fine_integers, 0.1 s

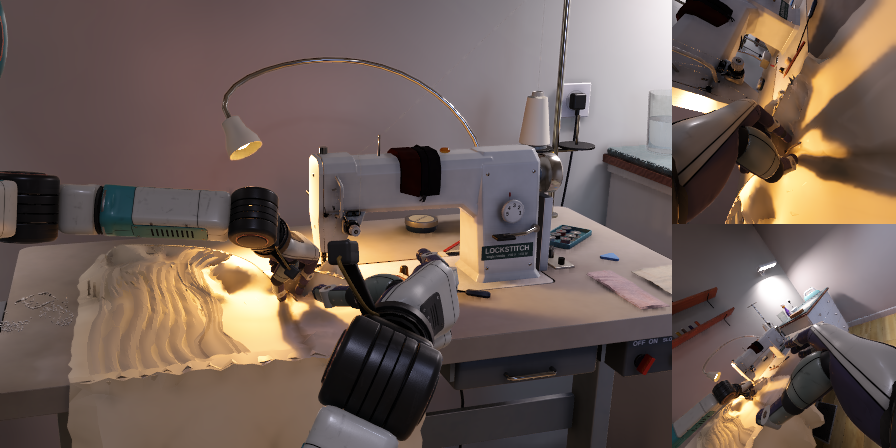R 538 -42 244, -2 99 -17, 99 4 13, 93, tips 15 -10 122, 21 103 119, 4 105 123, -13 105 119, -28 101 98. L 657 493 20, -3 43 -90, -92 -36 -14, 0, tips 15 -31 122, 21 -64 123, 6 -29 81, -8 -26 74, -18 -28 68. Camera 180 -726 532, 40 87 -29, 91 -42 1
53837,-4225,24434,-12458,-14444,-11959,9310,1484,-972,12204,2127,10338,11906,394,10507,12291,-1255,10536,11947,-2836,10149,9843,65713,49290,2044,-23073,15218,3760,42,1507,-3078,12200,2105,-6369,12278,550,-2871,8120,-824,-2565,7423,-1796,-2802,6774

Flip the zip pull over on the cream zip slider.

53853,-4242,24444,-12454,-14446,-11966,9310,1481,-970,12204,2128,10337,11907,393,10506,12291,-1256,10535,11947,-2837,10148,9843,65744,49297,1584,-23066,15222,3736,37,1496,-3094,12198,2103,-6378,12280,561,-2825,8183,-869,-2560,7388,-1641,-2877,6752
